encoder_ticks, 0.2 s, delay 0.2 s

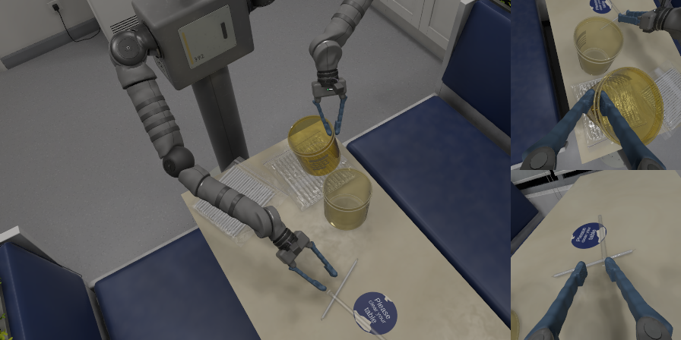R joints 48 10 -45 48 -161 32 10, 832 -97 794, 79 27 -55, 26 -96 -10, 37. L joints 113 56 -125 131 75 -57 -104, 504 181 960, 48 -25 -84, -46 -89 0, 4. Camera 1215 -394 2092, -53 21 -82, 53 84 -13
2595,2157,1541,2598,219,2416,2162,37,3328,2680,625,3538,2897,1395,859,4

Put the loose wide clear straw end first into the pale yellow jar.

2632,2156,1495,2566,186,2475,2161,28,3329,2681,626,3538,2899,1396,858,3
